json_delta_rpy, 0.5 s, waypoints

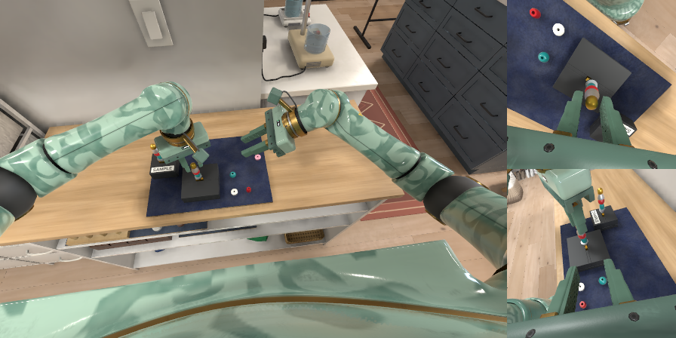R 437 -36 179, 8 82 -57, 100 -8 2, 34. L 429 113 132, 0 1 -100, -36 93 1, 25. Base. Camera 101 -9 621, 51 -7 -86, -13 -99 0

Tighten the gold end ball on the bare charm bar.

{"right": {"position": {"x": 0.2, "y": -0.1, "z": 0.3}}, "left": {"rotation": {"roll": 0.0, "pitch": 0.0, "yaw": 5.6}, "grip": 0.00}, "base": {"forward": -0.1, "left": 0.2, "turn_left": 0.0}}
